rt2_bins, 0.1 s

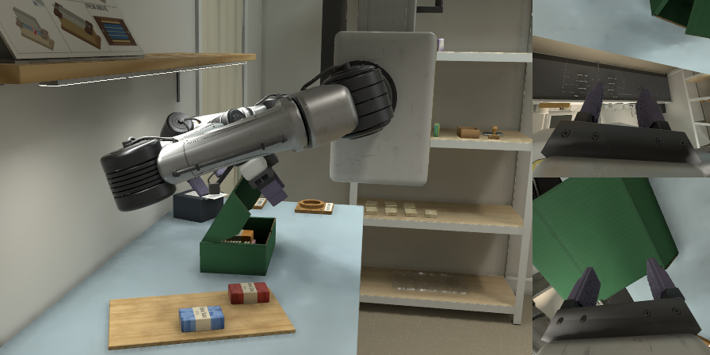R 424 -236 180, -64 28 -71, 65 -30 -70, 73. L 217 -19 215, -55 -27 -79, 27 -95 14, 52. Base. Camera -11 1271 524, 19 -96 -21, -98 -19 2

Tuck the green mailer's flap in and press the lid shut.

0 125 135 128 128 127 143 56 123 128 130 131 136 123 115 128 128 128
